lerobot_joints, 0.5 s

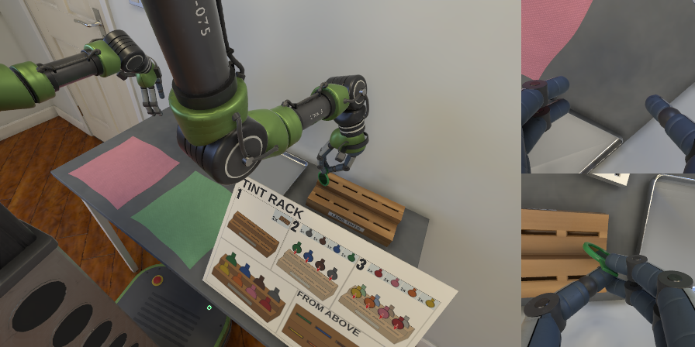R joints 22 4 86 -26 -79 -111, 461 -398 144, 0 21 -98, -2 98 21, 0, tips 0 -4 144, 12 6 146, -12 4 145. L joints -10 -13 103 -31 -50 -132, 474 197 168, 17 0 -99, 89 42 15, 69, tips 0 44 146, 12 -43 147, -12 -43 147. Torso joints 845. Base. Camera -113 -402 661, 65 23 -72, 40 -91 7
{"right_j1.pos": 22.4, "right_j2.pos": 4.3, "right_j3.pos": 85.6, "right_j4.pos": -25.6, "right_j5.pos": -78.9, "right_j6.pos": -110.9, "right_grip.pos": 0, "right_thumb_x.pos": 0.0, "right_thumb_y.pos": -4.2, "right_thumb_z.pos": 144.2, "right_index_x.pos": 11.5, "right_index_y.pos": 6.5, "right_index_z.pos": 146.0, "right_middle_x.pos": -11.5, "right_middle_y.pos": 3.6, "right_middle_z.pos": 145.0, "left_j1.pos": -10.4, "left_j2.pos": -12.9, "left_j3.pos": 103.3, "left_j4.pos": -30.9, "left_j5.pos": -50.1, "left_j6.pos": -131.8, "left_grip.pos": 55, "left_thumb_x.pos": 0.0, "left_thumb_y.pos": 43.6, "left_thumb_z.pos": 145.7, "left_index_x.pos": 11.5, "left_index_y.pos": -43.0, "left_index_z.pos": 146.5, "left_middle_x.pos": -11.5, "left_middle_y.pos": -43.0, "left_middle_z.pos": 146.5, "t1.pos": 845.0, "forward.pos": 0.0, "left.pos": 0.0, "turn_left.pos": 0.0}

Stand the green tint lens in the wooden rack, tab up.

{"right_j1.pos": 23.4, "right_j2.pos": 12.1, "right_j3.pos": 74.6, "right_j4.pos": -18.2, "right_j5.pos": -65.1, "right_j6.pos": -137.2, "right_grip.pos": 0, "right_thumb_x.pos": 0.0, "right_thumb_y.pos": 2.4, "right_thumb_z.pos": 140.9, "right_index_x.pos": 11.5, "right_index_y.pos": -1.9, "right_index_z.pos": 142.2, "right_middle_x.pos": -11.5, "right_middle_y.pos": -0.5, "right_middle_z.pos": 143.6, "left_j1.pos": -10.4, "left_j2.pos": -13.0, "left_j3.pos": 103.4, "left_j4.pos": -30.9, "left_j5.pos": -50.1, "left_j6.pos": -131.8, "left_grip.pos": 55, "left_thumb_x.pos": 0.0, "left_thumb_y.pos": 43.9, "left_thumb_z.pos": 145.7, "left_index_x.pos": 11.5, "left_index_y.pos": -43.3, "left_index_z.pos": 146.8, "left_middle_x.pos": -11.5, "left_middle_y.pos": -43.3, "left_middle_z.pos": 146.8, "t1.pos": 845.0, "forward.pos": 0.1, "left.pos": 0.0, "turn_left.pos": 0.0}
